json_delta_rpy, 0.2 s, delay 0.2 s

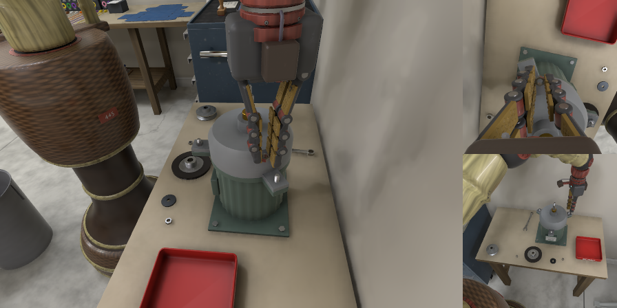R 757 -62 951, 0 -1 -100, -76 -65 1, 12. Camera 881 -316 1191, -45 60 -66, 83 55 -6

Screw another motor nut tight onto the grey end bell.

{"arm": {"position": {"x": 0.1, "y": 0.3, "z": -8.1}, "rotation": {"roll": 0.0, "pitch": 0.2, "yaw": -0.3}, "grip": 0.07}}
